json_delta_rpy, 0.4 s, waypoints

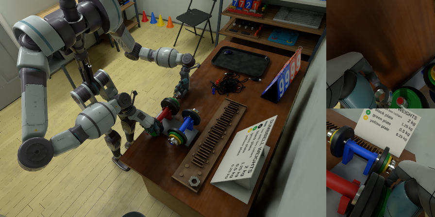R 456 -58 98, 0 11 -99, 100 -1 0, 56, tips 22 6 154, 22 110 155, 9 56 79. L 431 280 78, 1 -100 0, -17 0 99, 26, tips 21 -25 153, 23 -87 154, 9 -56 78. Base. Camera 990 -549 1090, -42 50 -75, 82 56 -9

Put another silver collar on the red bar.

{"right": {"position": {"x": -1.1, "y": 1.7, "z": 0.0}, "rotation": {"roll": 0.1, "pitch": 0.0, "yaw": 0.1}, "grip": 0.36, "thumb": {"thumb_x": 0.5, "thumb_y": 4.9, "thumb_z": 0.0}, "index": {"index_x": 0.6, "index_y": -5.0, "index_z": 0.0}, "middle": {"middle_x": 0.0, "middle_y": 0.0, "middle_z": -0.1}}, "left": {"position": {"x": -0.3, "y": 0.5, "z": -0.1}, "rotation": {"roll": 0.1, "pitch": -0.2, "yaw": 0.1}, "grip": 0.09, "thumb": {"thumb_x": 4.8, "thumb_y": -39.2, "thumb_z": -12.1}, "index": {"index_x": 5.9, "index_y": 38.0, "index_z": -13.9}, "middle": {"middle_x": 0.0, "middle_y": 0.0, "middle_z": -0.1}}, "base": {"forward": -0.1, "left": -0.1, "turn_left": 0.0}}
